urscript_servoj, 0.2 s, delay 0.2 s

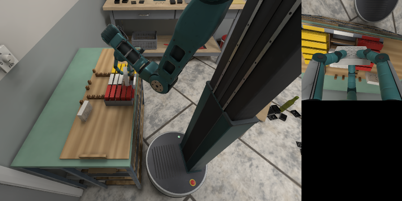R joints 44 12 109 -38 -104 -119, 304 -299 1008, 3 1 -100, 48 88 2, 29, tips 0 -22 151, 19 11 152, -21 12 153. Torso joints 832. Base. Camera 259 310 1505, -9 -61 -78, -99 15 -1
servoj([0.7616, 0.2028, 1.8975, -0.6660, -1.8152, -2.0821])
rq_move(204)
set_thumb([0.000, -0.022, 0.151])
set_index([0.019, 0.011, 0.152])
set_middle([-0.021, 0.012, 0.153])
set_torso([0.832])
set_base([0.000, 0.000, 0.0000])

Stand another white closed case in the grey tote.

servoj([0.8494, 0.2369, 1.8148, -0.6938, -1.8151, -1.9928])
rq_move(230)
set_thumb([0.000, -0.019, 0.150])
set_index([0.015, 0.009, 0.150])
set_middle([-0.014, 0.007, 0.150])
